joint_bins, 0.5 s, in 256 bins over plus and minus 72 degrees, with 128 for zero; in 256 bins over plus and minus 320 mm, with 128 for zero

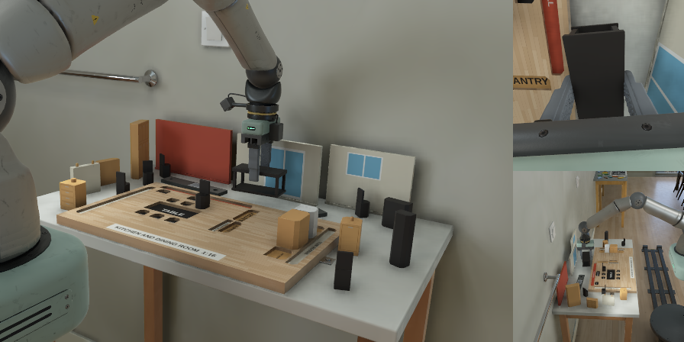R joints 2 58 7 66 -7 57 -91, 702 14 78, 0 -1 -100, 99 11 0, 51. Torso joints 529. Base. Camera -236 -490 360, 85 46 -25, 49 -87 5

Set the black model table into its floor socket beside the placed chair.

119 96 128 172 130 116 146 93 128 128 128 128
